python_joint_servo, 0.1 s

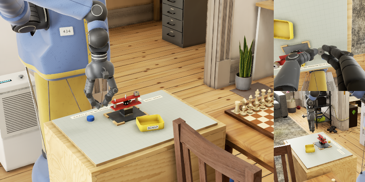R joints 127 27 -126 107 -64 26 -94, 743 -131 125, 0 0 -100, -17 -98 0, 10, tips 0 -16 176, 15 17 178, -15 17 178. Torso joints 526. Camera 2249 -755 894, -81 42 -41, 47 88 -1
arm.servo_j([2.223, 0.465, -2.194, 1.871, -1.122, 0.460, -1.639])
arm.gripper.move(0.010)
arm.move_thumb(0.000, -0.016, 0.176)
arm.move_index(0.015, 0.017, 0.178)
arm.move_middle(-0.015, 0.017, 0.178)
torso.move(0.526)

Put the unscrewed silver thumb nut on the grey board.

arm.servo_j([2.176, 0.500, -2.183, 1.848, -1.154, 0.418, -1.232])
arm.gripper.move(0.000)
arm.move_thumb(0.000, -0.005, 0.172)
arm.move_index(0.015, 0.009, 0.175)
arm.move_middle(-0.015, 0.008, 0.175)
torso.move(0.525)
